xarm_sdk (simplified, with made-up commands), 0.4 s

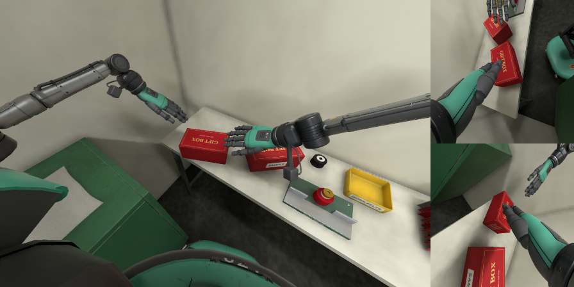R 447 -15 947, 35 -1 -94, 9 100 2, 28, tips 55 104 74, 27 143 97, 4 151 105, -18 144 98, -40 123 85. L 477 363 981, -7 19 -98, -36 91 20, 30, tips 56 -104 74, 26 -143 97, 4 -153 102, -18 -145 97, -40 -123 85. Base. Head 15 45. Camera 106 22 1355, 63 19 -75, 26 -96 -2
right.set_servo_cartesian([447.3, -14.9, 947.0, 178.6, 20.6, 174.5])
right.set_gripper_position(251)
right.move_thumb(55.2, 103.6, 74.5)
right.move_index(26.8, 143.1, 97.1)
right.move_middle(4.0, 150.9, 105.4)
right.move_ring(-17.7, 144.5, 97.8)
right.move_little(-40.1, 122.5, 85.2)
left.set_servo_cartesian([476.5, 363.4, 981.5, 168.3, 0.4, -158.7])
left.set_gripper_position(262)
left.move_thumb(55.6, -103.8, 74.1)
left.move_index(26.4, -143.3, 97.0)
left.move_middle(4.3, -153.4, 101.9)
left.move_ring(-17.5, -145.3, 97.4)
left.move_little(-39.7, -123.0, 85.2)
base.move(0.0, 0.0, 0.0)
head.move(15.3, 44.9)

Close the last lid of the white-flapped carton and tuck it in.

right.set_servo_cartesian([448.3, -15.2, 945.6, 178.9, 20.5, 174.6])
right.set_gripper_position(252)
right.move_thumb(55.2, 103.7, 74.4)
right.move_index(26.3, 142.6, 97.6)
right.move_middle(4.0, 150.7, 105.7)
right.move_ring(-17.0, 144.3, 98.2)
right.move_little(-40.2, 122.3, 84.9)
left.set_servo_cartesian([477.4, 363.1, 980.9, 168.1, 0.1, -158.8])
left.set_gripper_position(261)
left.move_index(26.6, -143.1, 96.3)
left.move_middle(4.1, -152.9, 101.8)
left.move_ring(-17.7, -145.4, 97.3)
left.move_little(-39.7, -122.9, 85.3)
base.move(0.0, -0.1, 0.0)
